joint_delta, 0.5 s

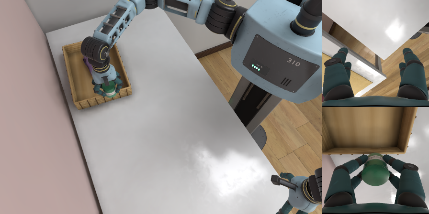R joints 109 82 -112 94 -87 86 43, 441 -467 111, 0 1 -100, -86 51 0, 29, tips 19 -22 130, 19 23 131, -19 26 131, -19 -25 131. L joints 124 63 -120 121 103 -83 69, 405 240 161, 0 0 -100, -97 -26 0, 112, tips 19 66 132, 19 -66 131, -19 -66 131, -19 66 131. Torso joints 634. Base. Camera 706 10 886, -37 -30 -88, -63 78 0

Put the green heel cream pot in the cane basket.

R446545487422488440380485t499509497i500486495m500482494r500518494 L500499500499500500500500t500500500i500500500m500500500r500500500 B500500500
